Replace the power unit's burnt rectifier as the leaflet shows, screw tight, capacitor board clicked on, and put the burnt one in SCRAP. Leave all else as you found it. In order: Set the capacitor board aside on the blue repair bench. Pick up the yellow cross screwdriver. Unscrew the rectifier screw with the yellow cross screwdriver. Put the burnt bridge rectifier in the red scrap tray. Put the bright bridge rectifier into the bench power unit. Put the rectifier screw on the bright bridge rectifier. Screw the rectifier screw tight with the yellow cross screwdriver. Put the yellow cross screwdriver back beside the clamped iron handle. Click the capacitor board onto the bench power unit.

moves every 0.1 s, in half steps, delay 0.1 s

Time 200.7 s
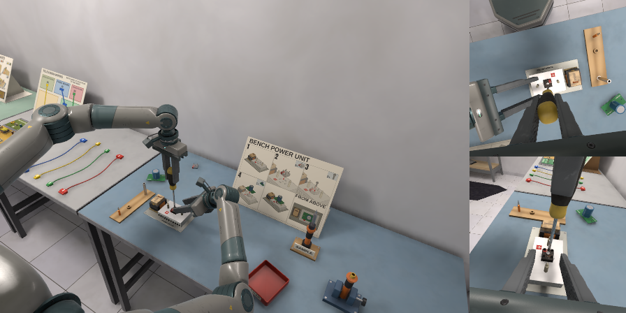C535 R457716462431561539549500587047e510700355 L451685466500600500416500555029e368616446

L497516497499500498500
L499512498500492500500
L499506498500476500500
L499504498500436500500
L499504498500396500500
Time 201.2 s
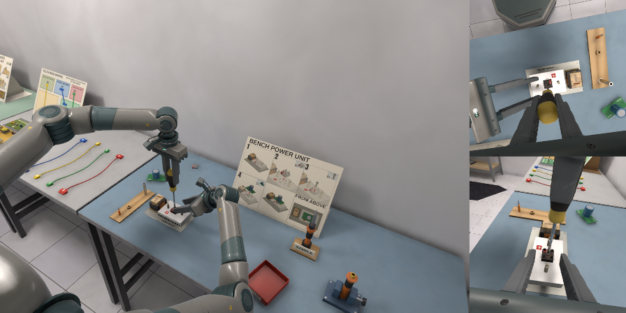C535 R457716462431561539549500587047e510700355 L451687466500600500411500545029e367617447

L499504498500366500500e505488496
L497502500500352500500
L497502500500348500500
L498502501500344500500
L497502500500342500500
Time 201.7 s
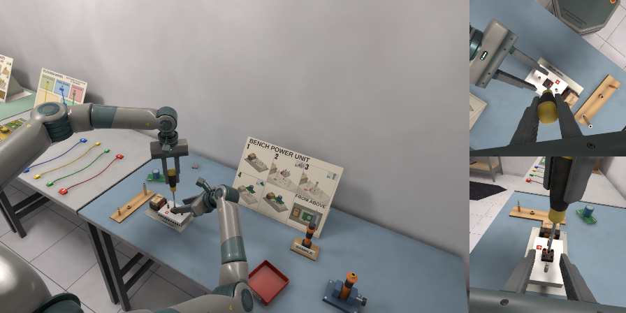C535 R457716462431561539549500587047e510700355 L451687466501600500406500465029e367615446

L497502500501340502500
L497502500501338502500e512482492
L497502500501336502500
L496502501501336502500
L494502500501336502500
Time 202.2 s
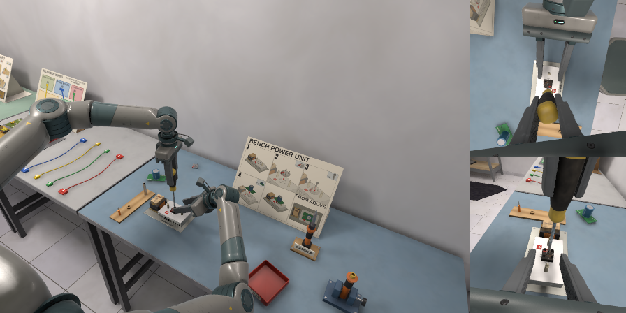C535 R457716462431561539549500587047e510700355 L451686466501600500497500400029e368610445

L494502500501336502500e513478491
L494502500501336502500
L496502498501336502500
L496502498500336503500
L496502498500336503500e520476486
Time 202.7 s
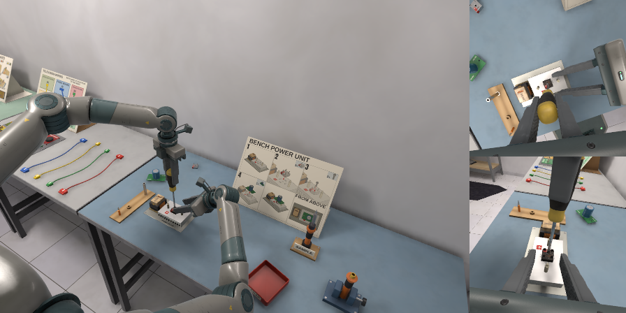C535 R457716462431561539549500587047e510700355 L451686466501600500587500451029e369605443

L495502497500336503500
L496502495500336503500
L496502495500336503500
L496500495500336503500
L496498495498338501500
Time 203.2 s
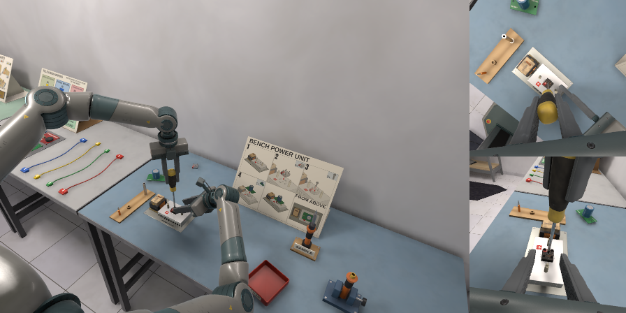C535 R457716462431561539549500587047e510700355 L451686466500600500584500555029e371599441

L496494495498370501500
L497488497
L497484497498472501500
L497482497498512501500
L497486497500558500500e504508502
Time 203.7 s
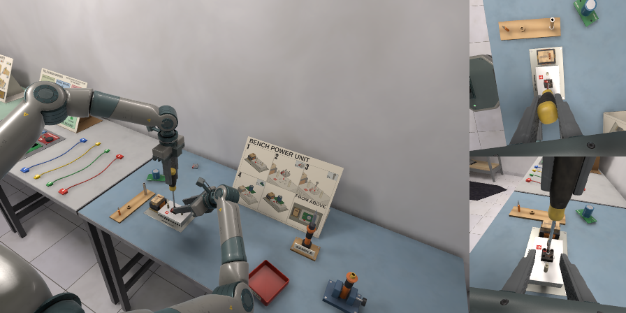C535 R457716462431561539549500587047e510700355 L450685466499600499545501589029e372596439

L499490498502600499500
L497494500502634499500
L497496500500650500500
L497498500500656500500
L498498501500660500500
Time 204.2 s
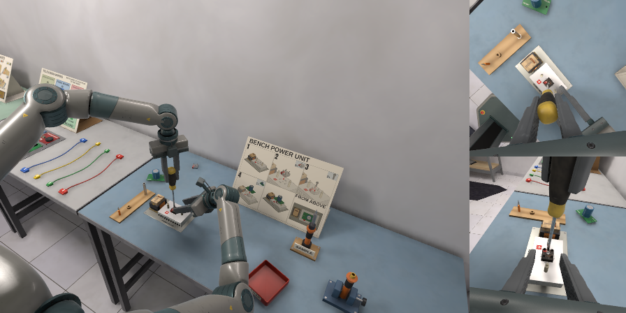C535 R457716462431561539549500587047e510700355 L450684466499600500592501538029e371598440

L500498500502660499500
L500498500502660499500
L499498498500660500500e498530510
L499498498500660500500
L499498498500662500500
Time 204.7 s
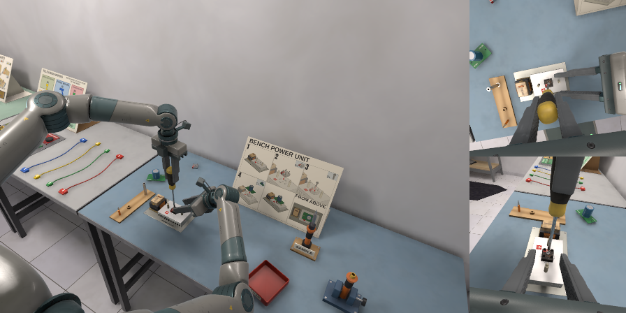C535 R457716462431561539549500587047e510700355 L451684466500600500571501429029e369605443

L499498498500662500500
L500498497500662500500
L500498497500660500500
L499498496500660500500e502526506
L499498496500660500500
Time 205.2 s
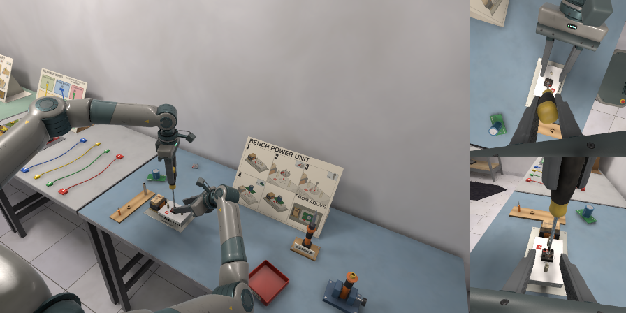C535 R457716462431561539549500587047e510700355 L451684466500600501482501402029e368610445

L499498496500662500500
L497498497500662500500
L497496497500662500500
L497498497500660500500e507518502
L497498497500660500500
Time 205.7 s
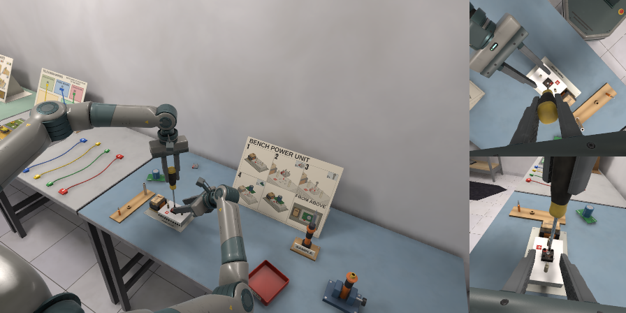C535 R457716462431561539549500587047e510700355 L451684466501600500402501480029e367615446

L497498497500660500500
L497498497500628500500
L497498497501580502500
L497498497501538502500
hold
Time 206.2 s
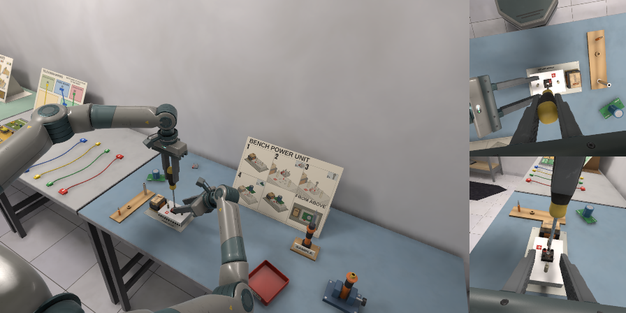C535 R457716462431561539549500587047e510700355 L451684466500600499415500552029e367616447

hold
hold
L499502498
L499506498
L499514498
L499516498
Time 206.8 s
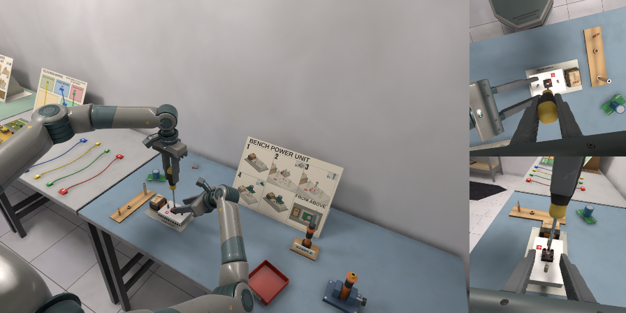C535 R457716462431561539549500587047e510700355 L451685466500600500417500555029e368617447

L499514498499492498500
L499506498499476498500
L499504498500436500500
L499502498500398500500
L499502498500368500500
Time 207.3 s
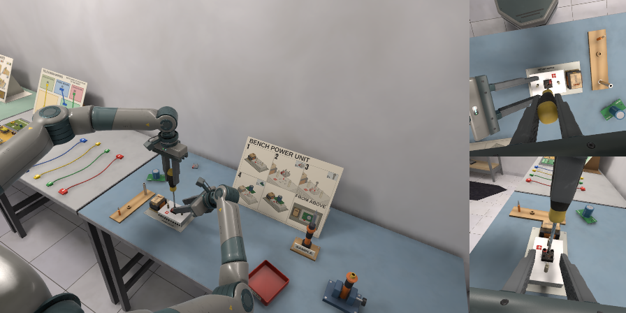C535 R457716462431561539549500587047e510700355 L451686466500600499408500539029e368617447

L500502500500352500500e505488496
L498502501502344499500
L498502501502340499500
L498502501502338499500
L498502501502336499500
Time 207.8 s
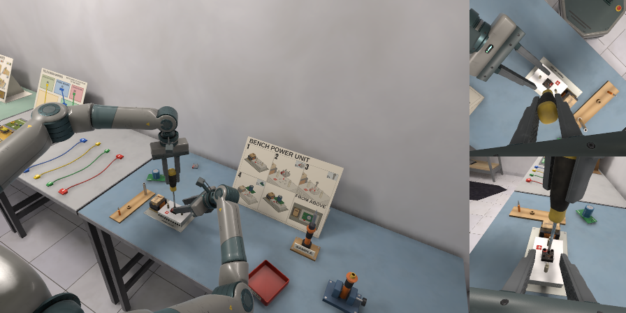C535 R457716462431561539549500587047e510699355 L451686466500600499416500445029e368614446

L497502503500336500500e508482493
L496502501501336502500
L496502501501336502500
L496502498501336502500
L494502500501336502500
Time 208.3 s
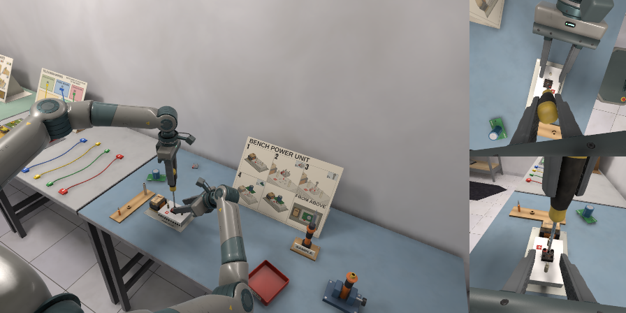C535 R457716462431561539549500587047e510700355 L451686466501600499499499400029e368611445

L494502500501336502500
L494502500501336502500e515476490
L496502498501336502500
L495502497501336502500
L495502497500336503500
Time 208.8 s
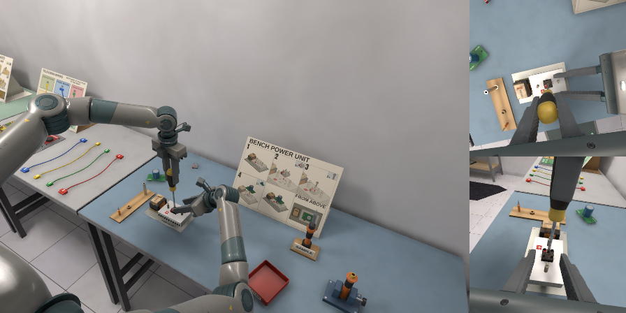C535 R457716462431561539549500587047e510700355 L451686467501600500588499453029e369606444

L495502497500336503500
L497502497500336503500
L496500495500336503500e523472483
L496498495500340503500
L496494495500376503500
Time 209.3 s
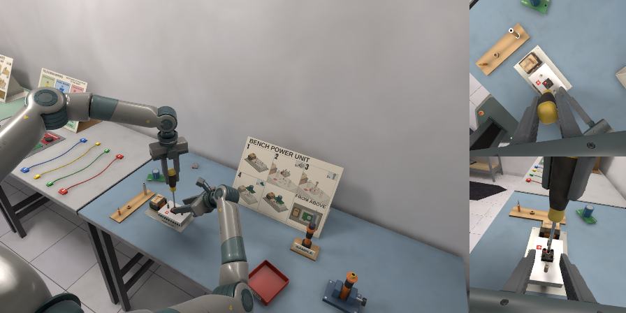C535 R457716462431561539549500587047e510700355 L450686466500600500575500566029e371599441

L497488497
L497482497498478501500
L496480498498516501500
L499484498500562500500
L497492500500604500500
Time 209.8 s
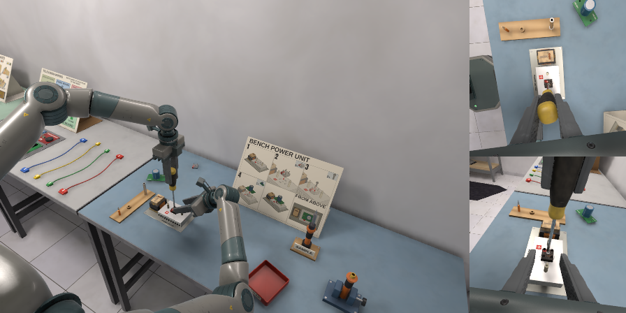C535 R457716462431561539549500587047e510700355 L450685466499600499546501589029e372597439

L497496500502636499500
L498498501502652499500
L498498501502658499500
L499498498500660500500e499532511
L499498498500660500500
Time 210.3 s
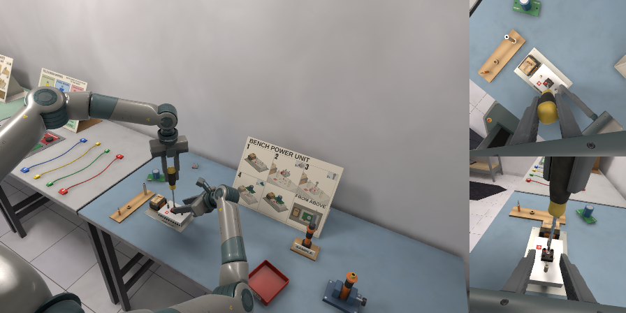C535 R457716462431561539549500587047e510700355 L450684467499600500599500516029e369602442

L499498498500660500500
L500496500500660500500
L502498499500660500500
L502498499500660500500
L500498497500662500500
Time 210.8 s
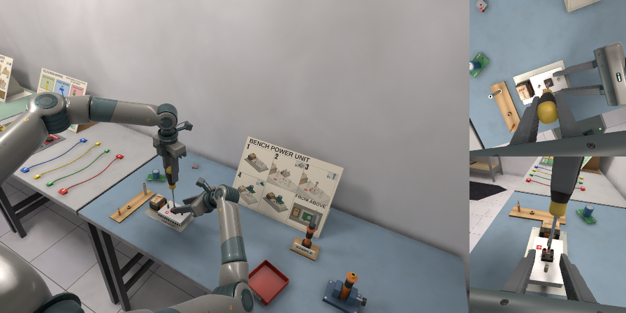C535 R457716462431561539549500587047e510700355 L451684467500600501561501421029e368608444

L499498496500662500500e502526506
L499498496500662500500
L499498496500660500500
L499498496500660500500
L499498498500660500500
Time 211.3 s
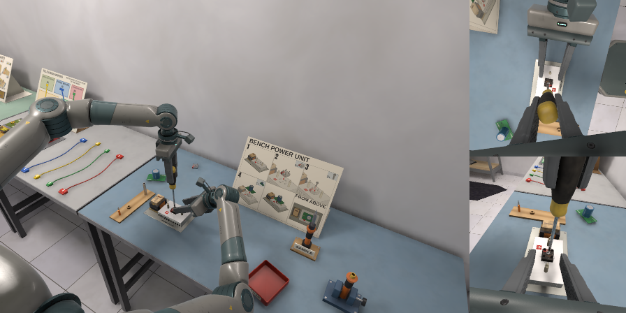C535 R457716462431561539549500587047e510700355 L451684466500600500459501409029e368612445

L499498496500662500500
L497498497500662500500e505520503
L497498497500662500500
L496496495500660500500
L496498495500658500500
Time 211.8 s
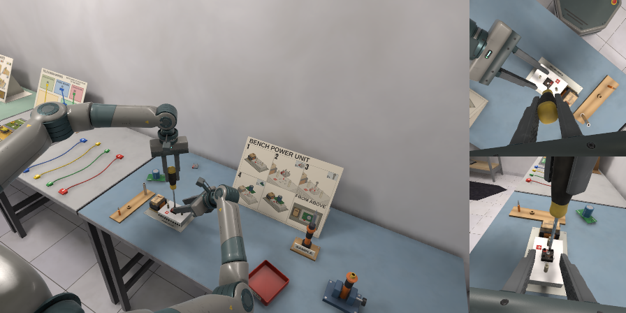C535 R457716462431561539549500587047e510700355 L451684466501600500400501493029e367616446

L496498495500622500500
L497498497500576500500
hold
hold
hold
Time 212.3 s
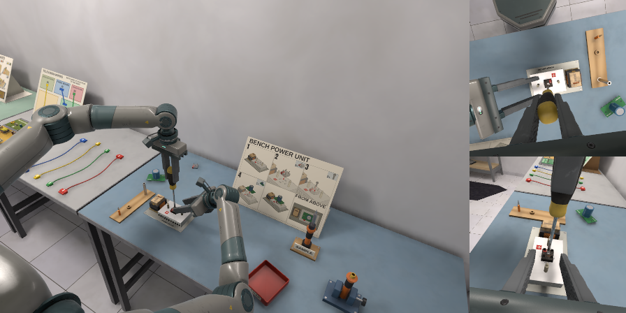C535 R457716462431561539549500587047e510700355 L451684466500600499416501554029e367617447

hold
L499502498
L497506500
L497514500
L496518498
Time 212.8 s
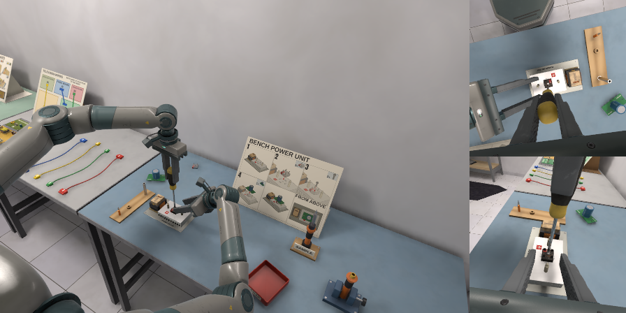C535 R457716462431561539549500587047e510700355 L451685466500600499417501555029e367618447

L497514497500492500500
L497508497500476500500
L499504498500436500500
L499504498500398500500e507490496
L499504498500368500500
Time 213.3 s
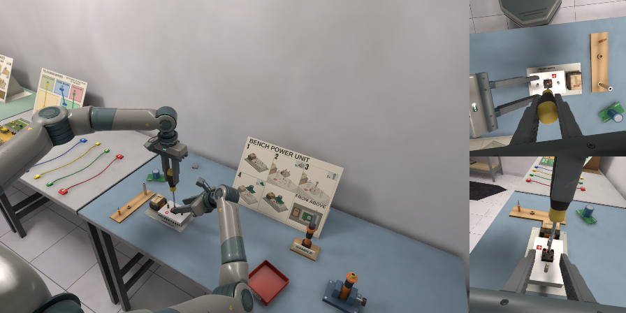C535 R457716462431561539549500587047e510700355 L451686466501600500408501539029e367619447

L499504498500352500500
L499504498500346500500
L500504500500344500500
L500504500500344500500
L500502500500344500500
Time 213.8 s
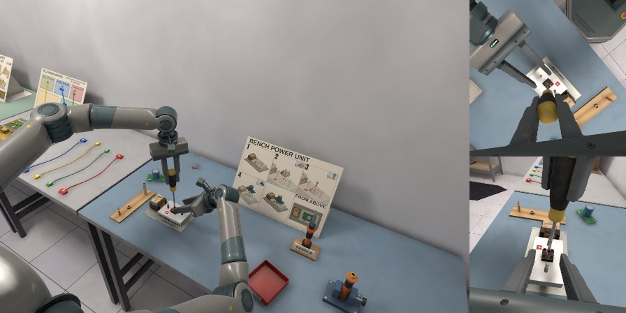C535 R457716462431561539549500587047e510700355 L451686466501600500422500438029e367615446

L499502498500342500500e509484495
L497502500500340500500
L497502500500338500500
L497502500501336502500
L497502500501336502500
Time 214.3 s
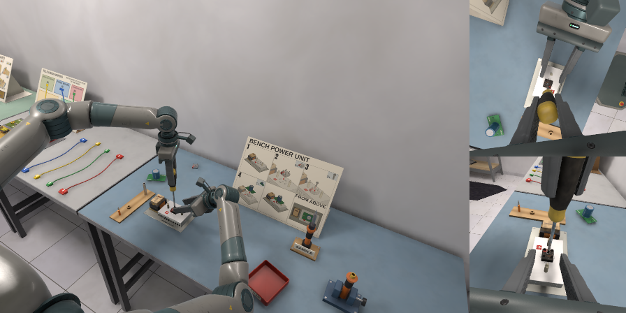C535 R457716462431561539549500587047e510700355 L451686466501600500505500400029e368612445

L497502500501336502500e515480490
L497502500501336502500
L496502498501336502500
L496502498501336502500
L496502498500334500500
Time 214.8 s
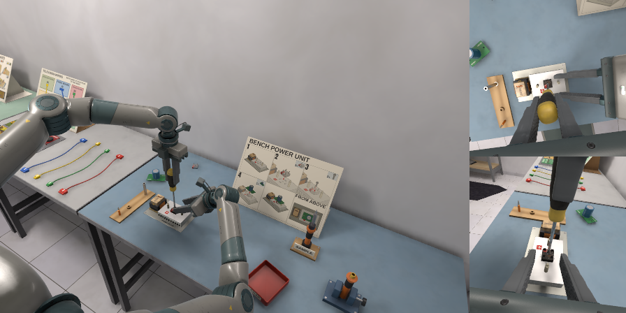C535 R457716462431561539549500587047e510700355 L451686466500600500591500458029e369607444

L496502498500334500500e516476488
L496502498500334500500
L497502497501336502500
L497500497500336503500
L497494497500366503500
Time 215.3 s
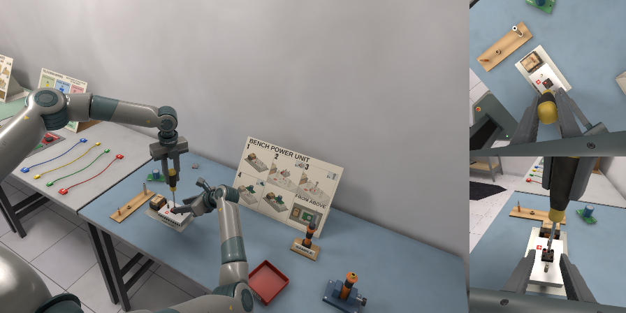C535 R457716462431561539549500587047e510700355 L451686466500600500571500570029e371601441

L497488497500414500500
L497484497500466500500
L497482497500508500500
L499484498500554500500
L499490498500598500500
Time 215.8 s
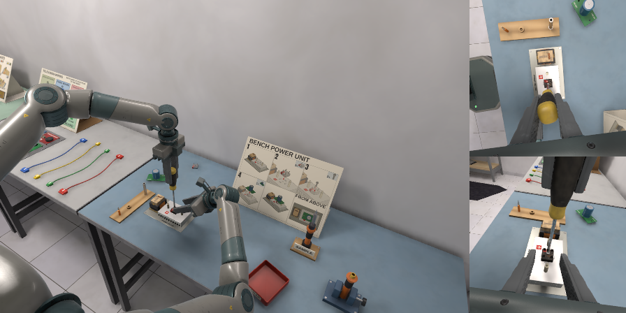C535 R457716462431561539549500587047e510700355 L451684466500600500551501586029e371598440

L497496500500630500500
L500498500500648500500
L499498498500656500500e499530511
L499496498502660499500
L499498498502660499500
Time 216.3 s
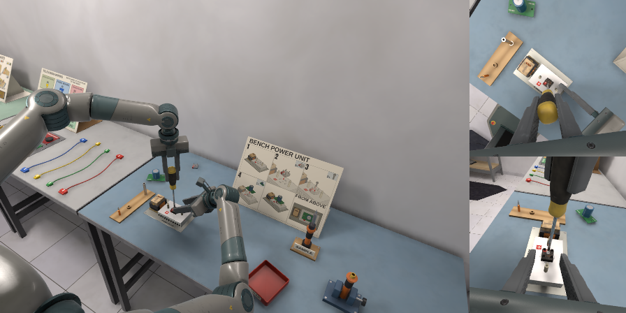C535 R457716462431561539549500587047e510700355 L451684466499600500600501509029e370603442

L500496497502660499500
L499498498500660500500
L499498498500660500500
L499498496500662500500
L499498496500662500500e502526506
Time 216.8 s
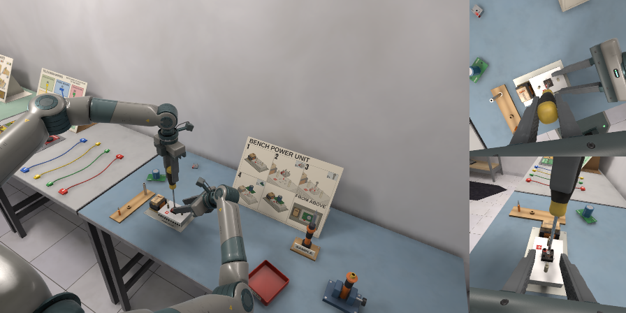C535 R457716462431561539549500587047e510700355 L451684466500600501556501417029e368608445

L499498496500662500500
L497498497500660500500
L497498497500660500500
L497498497500660500500
L497498497500662500500
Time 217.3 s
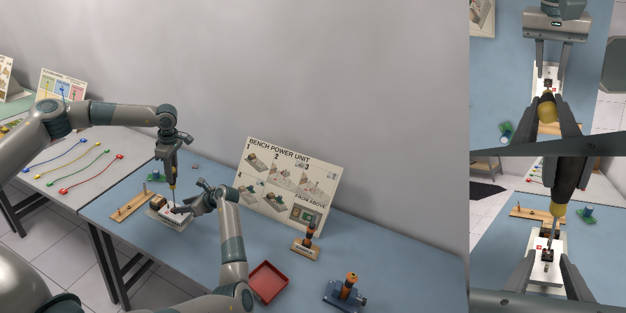C535 R457716462431561539549500587047e510700355 L451684466501600500453501412029e367613446

L497498497500662500500e508520503
L496498498500662500500
L496498498500660500500
L496498498500660500500
L496498498501660502500
